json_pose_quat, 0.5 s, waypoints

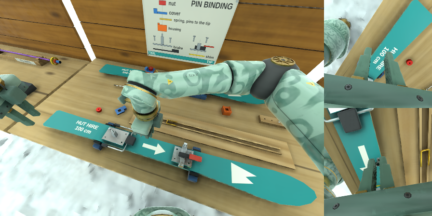R 427 43 101, -1 -1 -100, 95 -31 0, 8. L 432 403 189, 0 1 -100, 99 10 1, 24. Base. Head 0 49. Camera 222 0 503, 62 0 -78, 0 -100 0
{"right": {"position": [0.427, 0.043, 0.101], "rotation": [0.003, 0.808, 0.589, -0.007], "gripper": 0.008}, "left": {"position": [0.432, 0.403, 0.189], "rotation": [0.002, -0.669, -0.743, -0.005], "gripper": 0.024}, "base": [0.000, 0.000, 0.000], "head": [0.001, 0.850]}

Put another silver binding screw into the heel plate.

{"right": {"position": [0.404, 0.155, 0.100], "rotation": [0.006, 0.807, 0.590, -0.009], "gripper": 0.000}, "left": {"position": [0.432, 0.403, 0.188]}}
